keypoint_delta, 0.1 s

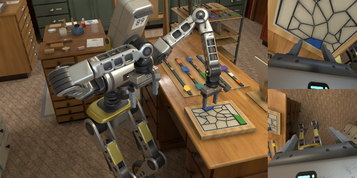R 13 579 841, 0 100 0, -73 0 -68, 110. L 378 873 1182, 0 100 0, -86 0 -51, 66. Base. Camera 931, -3 54 84, 100 5 0

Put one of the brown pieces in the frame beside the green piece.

R500500500 L519491527527500505471500498 B500500500
